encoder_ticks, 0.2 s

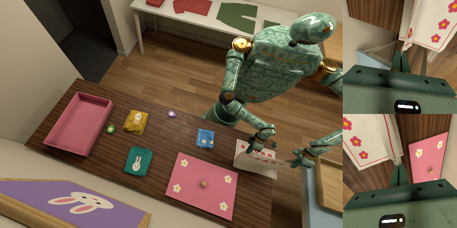R joints 71 2 -87 74 72 -95 15, 532 41 166, 42 -1 -91, 91 -1 42, 2. L joints 93 55 -118 98 76 -54 -19, 532 330 165, 42 0 -91, -91 1 -42, 2. Torso joints 426. Base. Camera 883 -427 1124, -42 -9 -90, -31 95 5
2853,2069,1058,2889,2863,970,2216,2,3104,2677,711,3158,2917,1437,1834,2,426,0,0,2048

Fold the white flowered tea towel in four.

2832,2081,1041,2931,2841,961,2256,2,3081,2696,707,3194,2856,1442,1880,0,426,0,0,2048
